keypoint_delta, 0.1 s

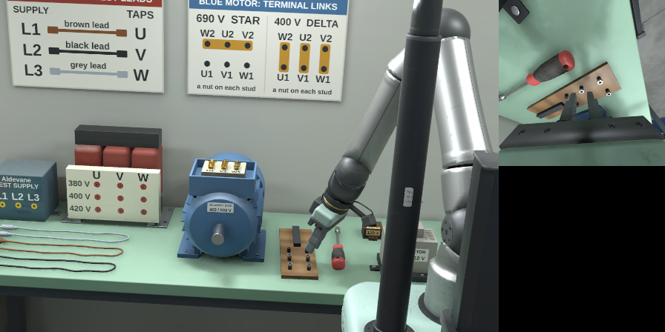R 177 745 1553, -32 93 20, -52 0 -86, 20. Camera 800, 1 34 94, 100 -4 0

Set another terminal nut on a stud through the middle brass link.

R499503501
